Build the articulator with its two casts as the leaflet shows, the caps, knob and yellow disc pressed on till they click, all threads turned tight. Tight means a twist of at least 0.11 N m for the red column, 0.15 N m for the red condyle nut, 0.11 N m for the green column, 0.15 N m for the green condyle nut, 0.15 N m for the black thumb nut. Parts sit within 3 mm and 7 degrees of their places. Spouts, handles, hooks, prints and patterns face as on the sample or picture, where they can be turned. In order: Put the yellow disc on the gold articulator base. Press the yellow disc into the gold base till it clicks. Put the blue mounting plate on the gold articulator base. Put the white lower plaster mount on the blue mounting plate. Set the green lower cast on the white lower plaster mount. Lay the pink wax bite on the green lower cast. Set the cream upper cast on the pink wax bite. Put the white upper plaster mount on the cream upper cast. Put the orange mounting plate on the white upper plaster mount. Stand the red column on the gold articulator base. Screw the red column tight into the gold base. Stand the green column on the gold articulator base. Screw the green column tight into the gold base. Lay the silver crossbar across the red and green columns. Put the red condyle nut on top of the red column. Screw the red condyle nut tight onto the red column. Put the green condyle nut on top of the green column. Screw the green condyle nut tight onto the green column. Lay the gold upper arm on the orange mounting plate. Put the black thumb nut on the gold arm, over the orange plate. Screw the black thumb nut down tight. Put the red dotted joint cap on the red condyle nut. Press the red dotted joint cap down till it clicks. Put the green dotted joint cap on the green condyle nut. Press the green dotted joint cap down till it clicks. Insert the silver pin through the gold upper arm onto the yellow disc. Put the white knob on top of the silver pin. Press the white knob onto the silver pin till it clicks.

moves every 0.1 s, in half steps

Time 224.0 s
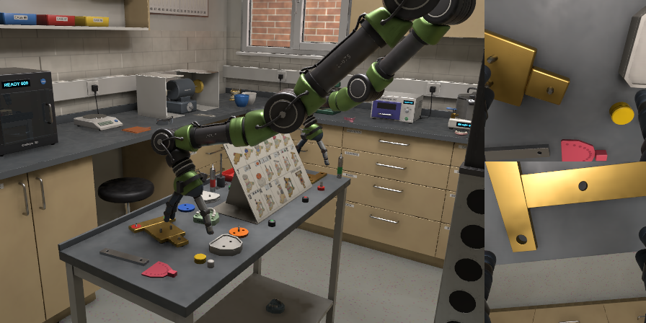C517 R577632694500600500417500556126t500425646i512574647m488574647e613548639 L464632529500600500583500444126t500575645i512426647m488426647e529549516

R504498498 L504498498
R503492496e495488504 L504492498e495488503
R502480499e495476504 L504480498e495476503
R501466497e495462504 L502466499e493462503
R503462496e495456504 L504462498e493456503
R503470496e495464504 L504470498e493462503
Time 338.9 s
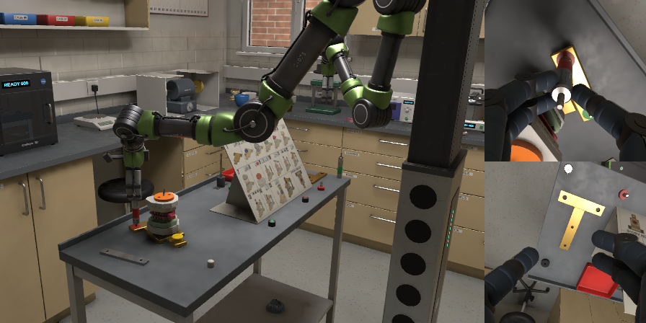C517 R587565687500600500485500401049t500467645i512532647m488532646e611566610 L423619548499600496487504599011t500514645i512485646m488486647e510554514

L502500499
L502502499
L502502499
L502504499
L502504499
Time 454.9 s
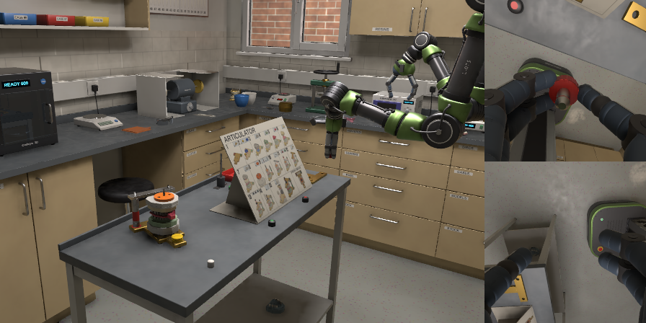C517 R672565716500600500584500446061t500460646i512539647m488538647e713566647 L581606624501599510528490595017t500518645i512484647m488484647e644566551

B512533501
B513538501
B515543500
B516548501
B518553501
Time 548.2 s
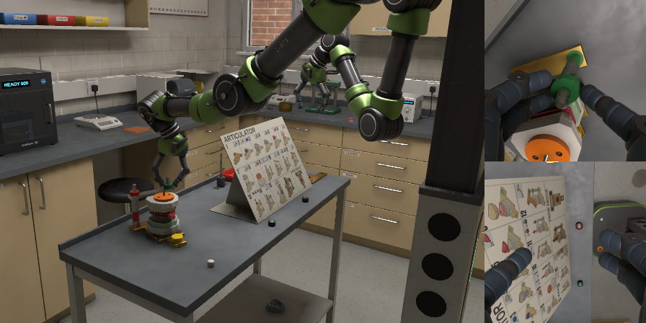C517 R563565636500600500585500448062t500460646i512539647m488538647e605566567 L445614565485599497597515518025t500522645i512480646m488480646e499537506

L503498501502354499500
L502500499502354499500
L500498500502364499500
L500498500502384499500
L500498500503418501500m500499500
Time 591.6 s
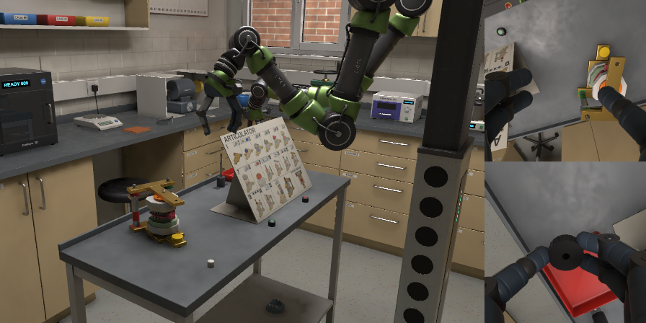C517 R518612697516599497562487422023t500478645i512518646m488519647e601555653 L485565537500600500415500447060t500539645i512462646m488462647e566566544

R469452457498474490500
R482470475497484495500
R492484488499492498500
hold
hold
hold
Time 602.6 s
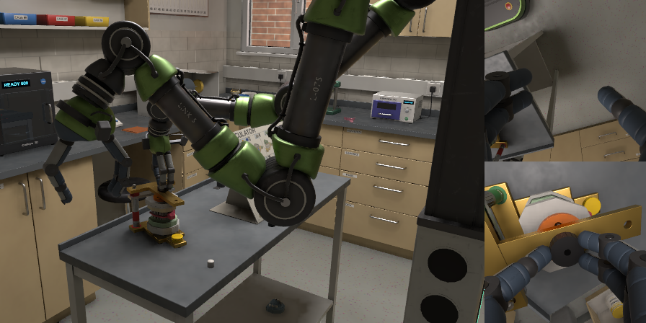C517 R445607541509598485549482415024t500479646i512520648m488519648e534544522 L438565416500600500415500447060t500539645i512462646m488462647e518566423

R507502501t500518491i500485493m500486493
R507508501t500528484i500477488m500478489
R509510500500502500500
R509512500500512500500t500528486i500475490m500478491
R510514502500528500500
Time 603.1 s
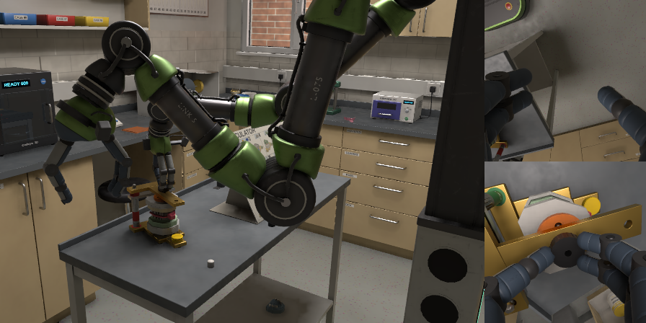C517 R445608541508598484546482413020t500482644i512519646m488518645e534544522 L438565416500600500415500447060t500539645i512462646m488462647e518566423

R512514501500564500500
R513514500502600499500
R513514500502626499500
R513514500501636497500
R514514498501640497500
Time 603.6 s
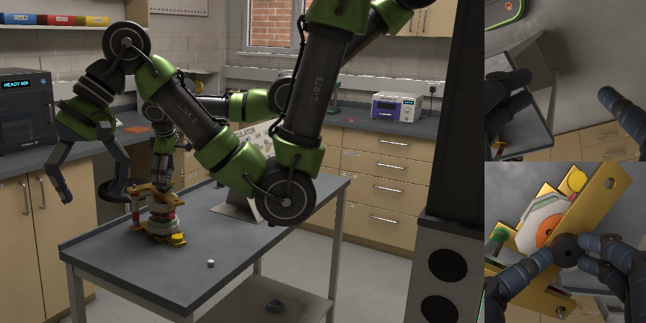C517 R446608541494598482472481406020t500482644i512519646m488518645e530540523 L438565416500600500415500447060t500539645i512462646m488462647e518566423

R514514498501640497500
R514514496503640496500
R514514496500640496500
R511514495500640496500
R511514495500640496500
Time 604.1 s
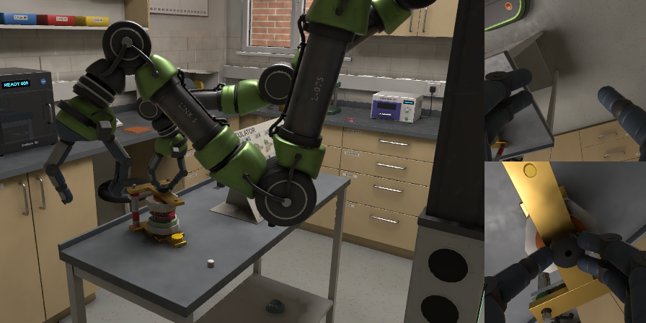C517 R446608540481598495405480474020t500482644i512519646m488518645e524533525 L438565416500600500415500447060t500539645i512462646m488462647e518566423

R510514493498640496500
R508512494498640496500
R506512495496640497500
R506514495496640497500
R505514496496640497500
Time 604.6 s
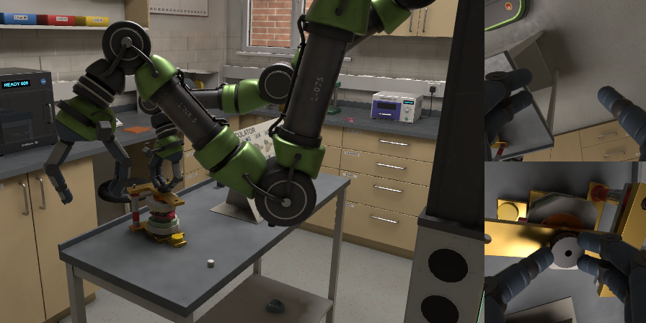C517 R446608539484598512422480560020t500482644i512519646m488518645e524533528 L438565416500600500415500447060t500539645i512462646m488462647e518566423

R505514496496640497500
R503514496496640497500
R504514498495640498500
R502514499496640500500
R503514501496640500500
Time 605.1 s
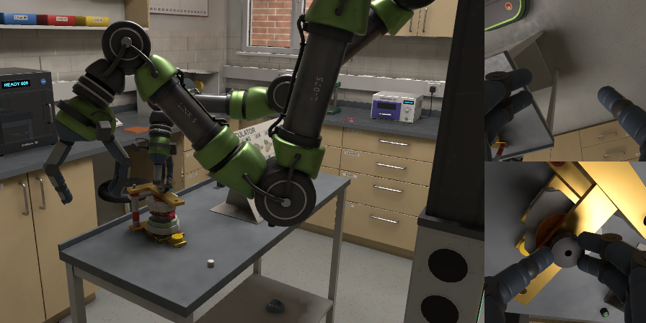C517 R445608539503598519520481596020t500482644i512519646m488518645e530539528 L438565416500600500415500447060t500539645i512462646m488462647e518566423

R504514503496640502500
R504514503496640502500
R504514505498640501500
R504514505498638501500
R504514505499620503500
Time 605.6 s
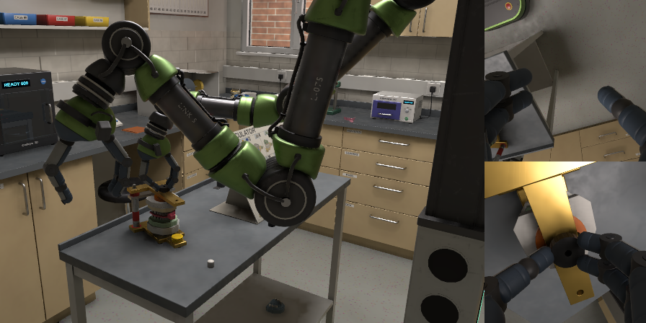C517 R445608540517598507592481534020t500482644i512519646m488518645e536545526 L438565416500600500415500447060t500539645i512462646m488462647e518566423

R504514505499596503500
R505514502499560503500
hold
hold
hold
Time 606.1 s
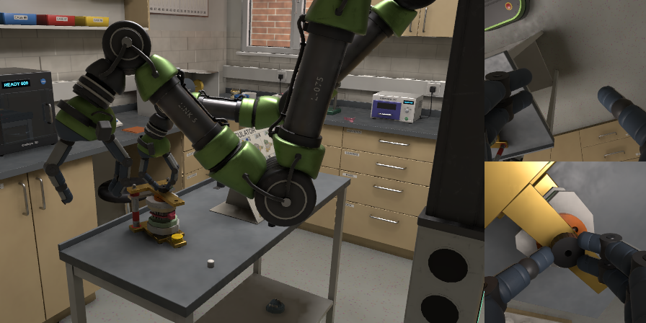C517 R445608540518598501598482501020t500482644i512519646m488518645e537546525 L438565416500600500415500447060t500539645i512462646m488462647e518566423

hold
R507508501t500521490i500481493m500483494
R504502500t500507497i500493498m500494498
R504500500t500499500i500501500m500501500
R503496501t500498500i500502500m500502500
R503496501500494500500t500498500i500503500m500503500
R504496500500480500500t500497500i500504500m500504500
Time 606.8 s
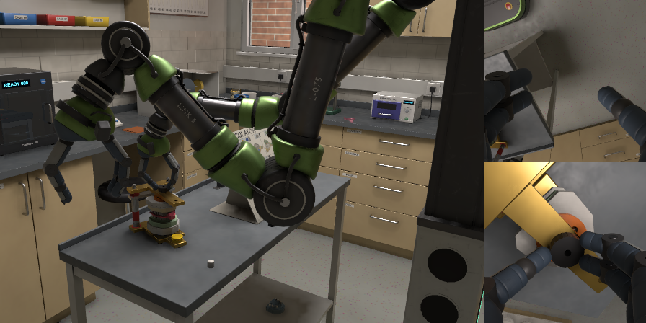C517 R444608540518598501598482502025t500478644i512522646m488520645e537546525 L437565416500600500415500447060t500539645i512462646m488462647e518566423

R505496497500444500500t500492501i500508501m500509501
R507496497500404500500i500506500
R506498495498376501500i500504500
R505498496498364501500
R504498498499362503500
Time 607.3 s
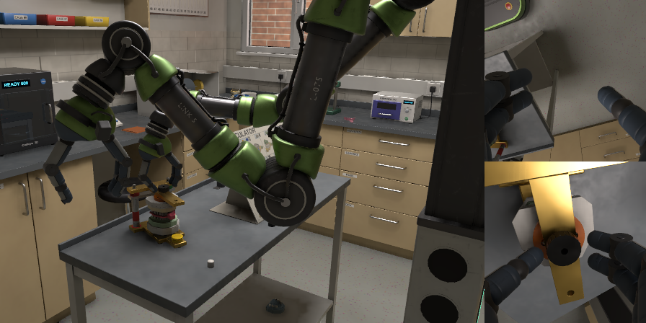C517 R445607539515598512576481562041t500471645i512528646m488528646e536545526 L438565416500600500415500447060t500539645i512462646m488462647e518566423

R504498498499360503500
R506498499498360501500
R506496499497360499500
R506498499497360499500
R506498499497360499500
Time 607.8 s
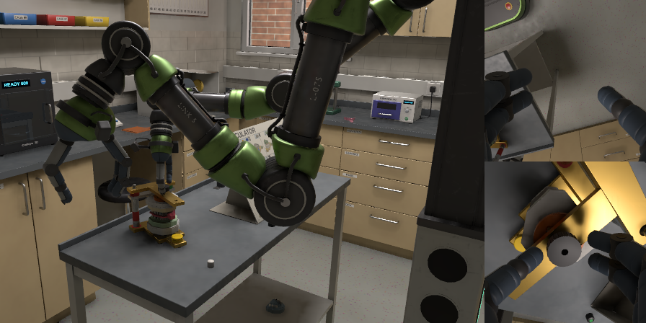C517 R446607540497598518486482597041t500471645i512528646m488529646e529538528 L438565416500600500415500447060t500539645i512462646m488462647e518566423

R507498501498360501500
R507498501500362500500
R508498503499362498500
R508496503499362498500
R506496504499360498500
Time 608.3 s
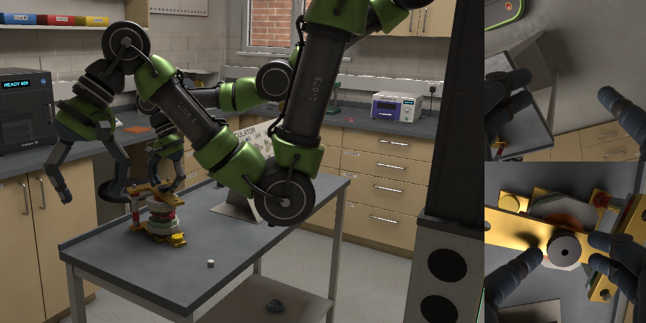C517 R446607540483598507410482539041t500471645i512528646m488529646e523531528 L438565416500600500415500447060t500539645i512462646m488462647e518566423

R505498502500360500500
R505498502500360500500
R506498504502360499500
R504498505502360499500
R502498504502360499500
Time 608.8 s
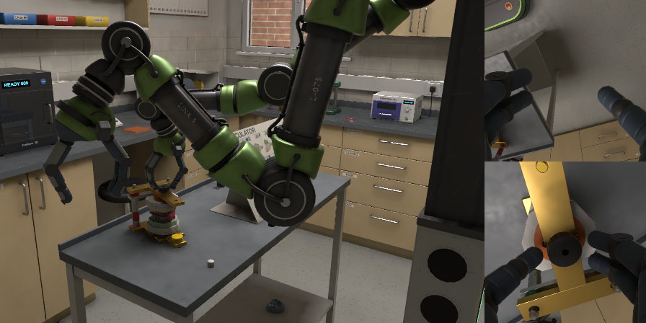C517 R446607540485598489420482443041t500471645i512528646m488529646e525534524 L438565416500600500415500447060t500539645i512462646m488462647e518566423

R502498504502360499500
R501498502502360499500
R501498502502360499500
R500498500501364502500
R501498502501382502500
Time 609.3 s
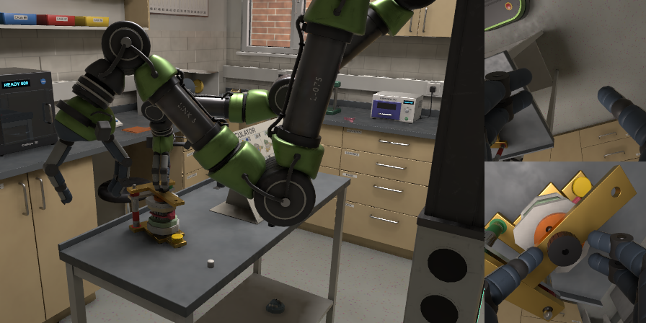C517 R445607540502598482508482402041t500471645i512529646m488529646e531541522 L438565416500600500415500447060t500539645i512462646m488462647e518566423

R501498502501406502500
R503498501501442502500
R503498501501470502500
hold
R503500501500498500500
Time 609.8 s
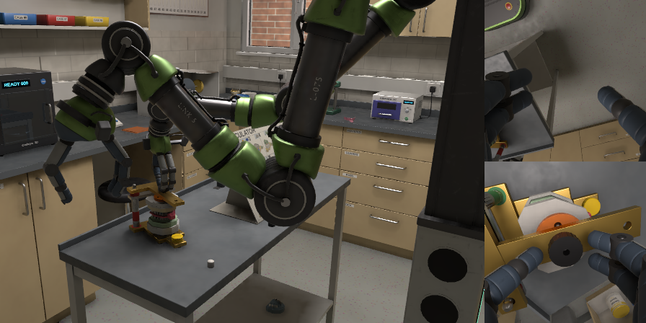C517 R445607540509598485549483415041t500471645i512529646m488529646e535544522 L438565416500600500415500447060t500539645i512462646m488462647e518566423

R503498501
hold
hold
Rt500508500i500492500m500492500
R504500503t500511500i500489500m500489500
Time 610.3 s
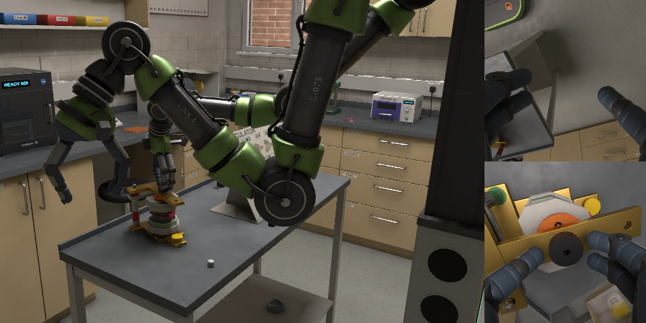C517 R445607541509598485549482414035t500474645i512525646m488526646e535544522 L438565416500600500415500447060t500539645i512462646m488462647e518566423

Rt500511500i500489500m500489500
Rt500510500i500489500m500489500
Rt500506497i500496498m500495498
R506502499t500517491i500488494m500486494
R507506501t500527485i500480490m500478490
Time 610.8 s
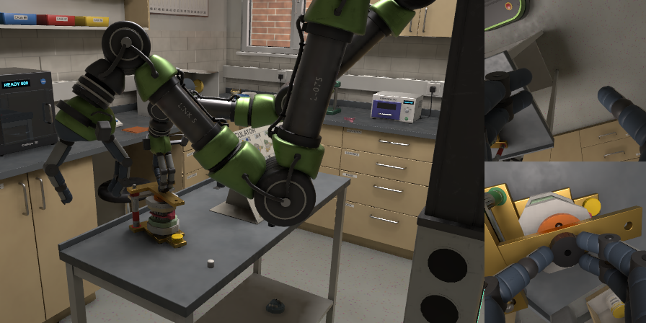C517 R445608541509598485548482414021t500481644i512518645m488519646e534544522 L438565416500600500415500447060t500539645i512462646m488462647e518566423

R507510501501502502500t500527485i500480491m500478490
R509512500501512502500t500527486i500480492m500477490
R511514499500528500500
R512514501500564500500t500526487
R512514501501600497500
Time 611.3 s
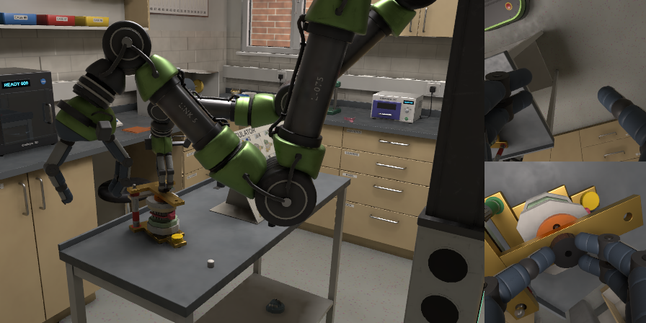C517 R446608541504598482528482406019t500482643i512517645m488519645e534544522 L438565416500600500415500447060t500539645i512462646m488462647e518566423

R513514500501626497500
R513512500501636497500
R514512498504638498500
R514512498503640496500t500525488i500481493m500478491
R514512496503640496500t500521491i500484495m500481493
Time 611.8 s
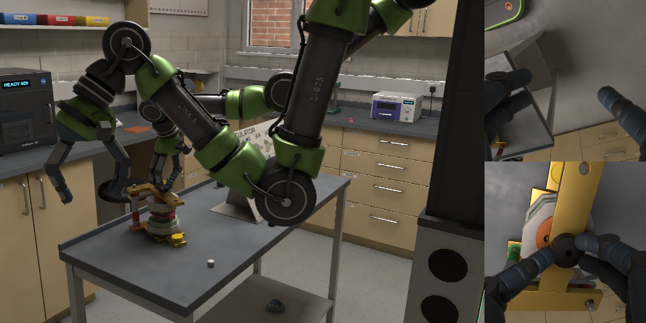C517 R446608540487598486437481425019t500482643i512517645m488519645e528537523 L438565416500600500415500447060t500539645i512462646m488462647e518566423

R512512497500640496500t500517494i500488497m500484495
R511512495500640496500t500514495i500490497m500486496
R511512495500640496500
R511512495500640496500
R508512494498640496500
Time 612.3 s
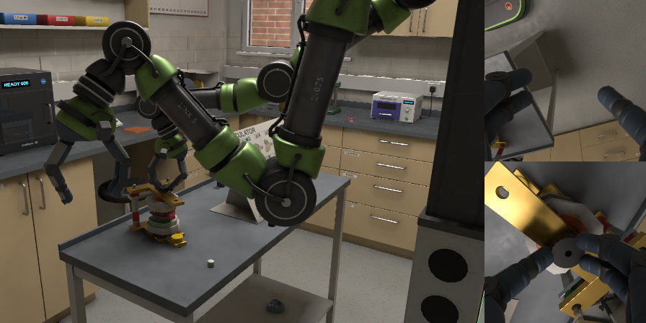C517 R446608540481598503403481514020t500482644i512518645m488520646e523532526 L438565416500600500415500447060t500539645i512462646m488462647e518566423

R506512495498640496500
R506512495496640497500
R505512496496640497500
R505512497496640497500
R504512498496640497500
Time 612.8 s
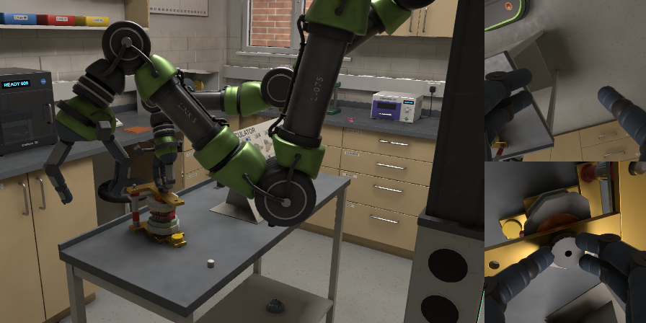C517 R446608539492598518461481590020t500482644i512518645m488520646e526535528 L438565416500600500415500447060t500539645i512462646m488462647e518566423

R504512498496640500500
R504512500496640500500
R503512501496640500500
R504512503496640500500
R504514503498640501500
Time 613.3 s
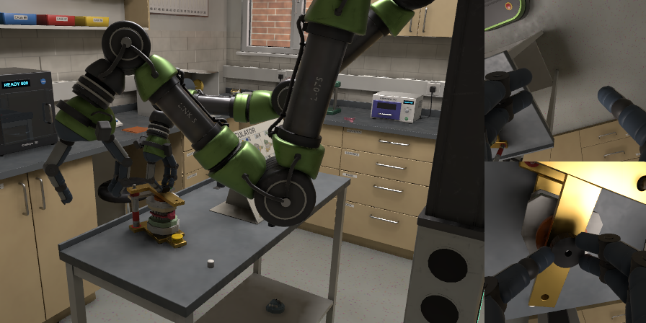C517 R445608539511598515557482580020t500482644i512518645m488520646e533542528 L438565416500600500415500447060t500539645i512462646m488462647e518566423

R504514503498640501500
R504514505499638503500
R504512505499620503500
R506512504499596503500
R505512502499560503500
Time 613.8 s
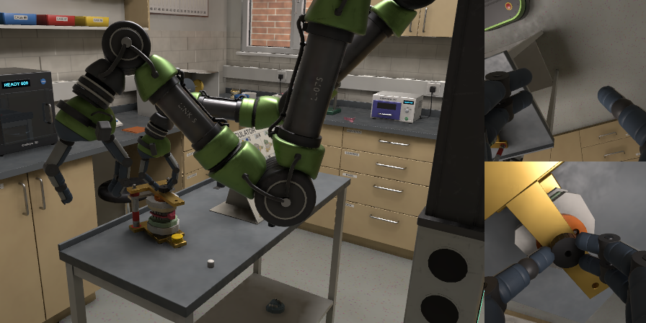C517 R445608540517598502598482509020t500482644i512518645m488520646e537546525 L438565416500600500415500447060t500539645i512462646m488462647e518566423

hold
R506512499500512500500
hold
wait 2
R506508499t500508498i500495499m500492498
R506502499t500499500i500499500m500499500
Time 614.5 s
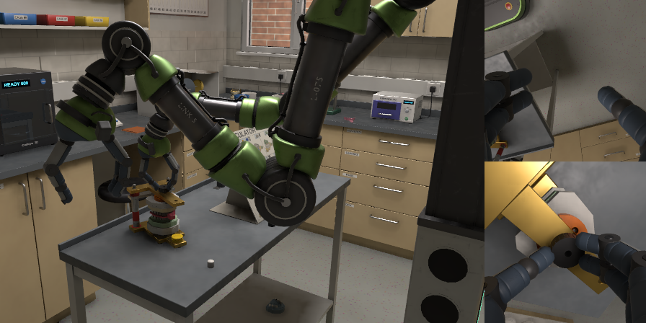C517 R445608540517598500598483500020t500481644i512518645m488520646e538546525 L438565416500600500415500447060t500539645i512462646m488462647e518566423

R504498500t500499500i500501500m500501500
R503496501500498500500t500498500i500503500m500503500
R502496499500492500500t500497500i500504500m500504500
R504496498500480500500t500493500i500508501m500507500
R505496497500444500500t500492500i500508501m500507500
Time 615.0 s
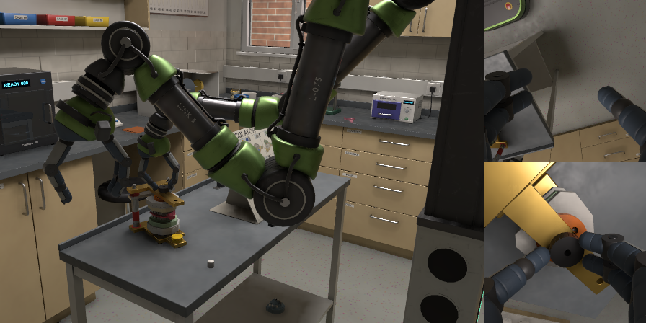C517 R445608540518598501598482505030t500476644i512522645m488524646e538546525 L437565416500600500415500447060t500539645i512462646m488462647e518566423

R507496497500404500500t500494501
R505498497498376501500i500504501
R505498496498364501500m500501501
R504498498498362501500
R505498497498360501500i500501500
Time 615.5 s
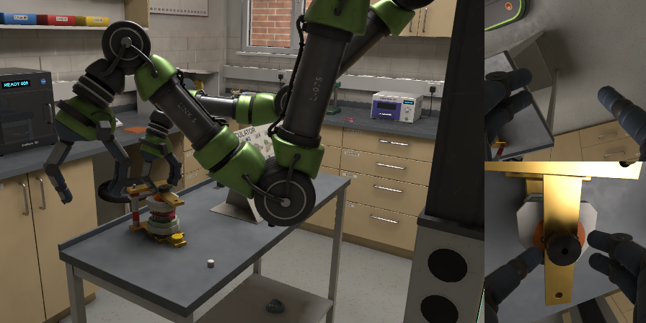C517 R446607539513598513570481569042t500470645i512528647m488529646e535544527 L438565416500600500415500447060t500539645i512462646m488462647e518566423

R505498497498360501500
R506498499496360502500
R506498499498360501500
R507498501497360499500
R507496501499360498500
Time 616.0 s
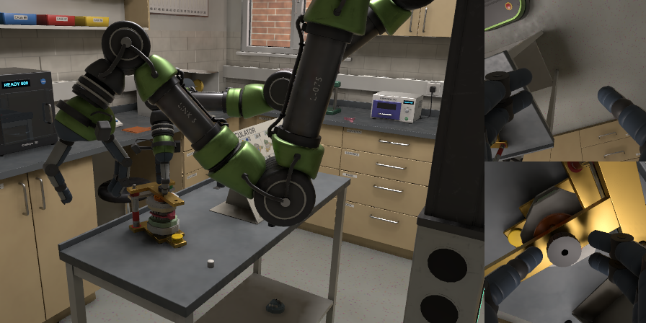C517 R446608540494598517467482593042t500470645i512529647m488529647e527536529 L438565416500600500415500447060t500539645i512462646m488462647e518566423

R507496501499362498500
R507498501499362498500
R508498503499362498500
R508496503499360498500
R508498503500360500500
